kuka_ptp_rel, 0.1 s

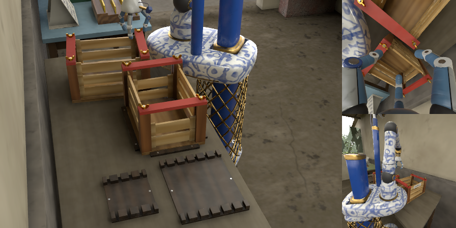R joints -58 2 18 112 -1 66 30, 147 347 1125, 0 0 -100, 69 72 0, 79, tips 0 -48 147, 41 24 146, -41 24 147. Torso joints 579. Base. Camera -690 1838 1953, 33 -73 -59, -91 -41 0

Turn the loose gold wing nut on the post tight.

END
